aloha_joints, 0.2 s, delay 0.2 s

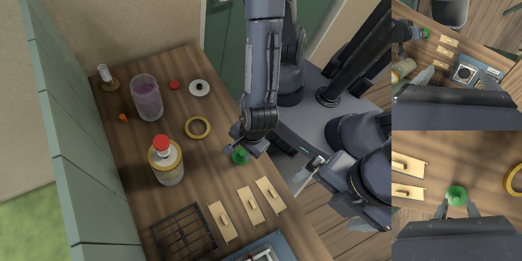R joints -21 32 4 121 -32 41 52, 352 -79 50, 0 1 -100, 0 -100 -1, 42. L joints -25 17 1 82 -18 90 28, 427 126 310, 0 0 -100, 0 100 0, 110. Torso joints 503. Base. Camera 662 9 764, -32 -31 -90, -72 70 1
[-0.438, 0.300, 0.023, 1.434, -0.319, 1.569, 0.487, 1.00, -0.365, 0.552, 0.077, 2.111, -0.558, 0.709, 0.904, 0.38, 0.503, 0.000, 0.000, 0.000]

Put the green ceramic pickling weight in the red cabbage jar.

[-0.438, 0.300, 0.023, 1.434, -0.319, 1.570, 0.487, 1.00, -0.373, 0.616, 0.043, 2.123, -0.598, 0.633, 0.938, 0.38, 0.503, 0.000, 0.000, 0.000]
